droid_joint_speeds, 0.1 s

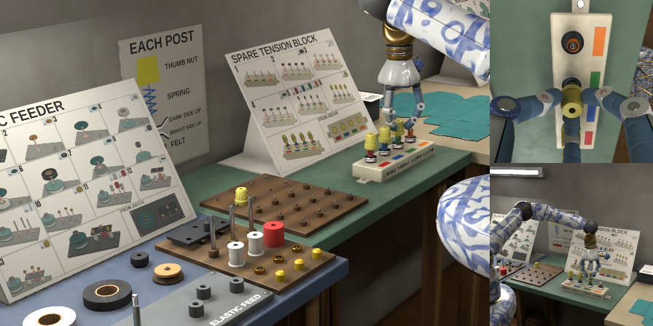R joints 5 64 -71 89 62 73 138, 421 -372 93, 0 0 -100, -73 68 0, 23, tips 0 -19 146, 17 11 147, -16 10 146. Torso joints 521. Base. Camera -34 1266 582, 44 -84 -32, -89 -45 -4

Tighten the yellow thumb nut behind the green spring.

[0.11, -0.25, 0.34, 0.00, -0.34, -0.25, -1.91, 0.78, 0.000, -0.017, 0.004, 0.017, 0.008, 0.002, -0.022, 0.008, 0.006, -0.001, 0.000, 0.000, 0.00]
